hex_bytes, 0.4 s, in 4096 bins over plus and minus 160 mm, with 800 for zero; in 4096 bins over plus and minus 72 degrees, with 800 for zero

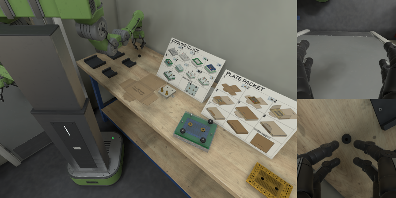R -79 737 1356, 0 100 0, -97 0 -25, 24, tips 18 -20 146, 18 20 146, -18 20 147, -18 -20 146. L -956 841 879, 0 100 0, -72 0 -70, 126, tips 18 74 147, 18 -74 147, -18 -74 147, -18 74 147. Base. Camera 832, 0 71 70, 100 0 0

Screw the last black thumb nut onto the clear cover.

8137FF8CF800800800CDE800800800800800800800800800800800800800800800800800800000800800800800800800800800800800800800800800800
